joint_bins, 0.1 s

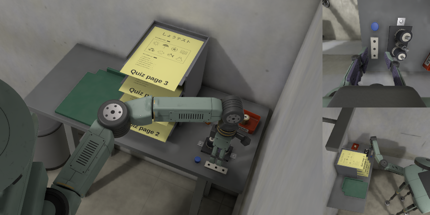R joints -69 103 90 72 78 94 22, 744 331 881, 0 1 -100, 42 91 0, 44. Torso joints 597. Base. Camera 461 -417 1982, 6 66 -75, 100 -3 5

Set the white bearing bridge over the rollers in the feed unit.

127 126 129 131 129 125 126 93 128 128 128 128
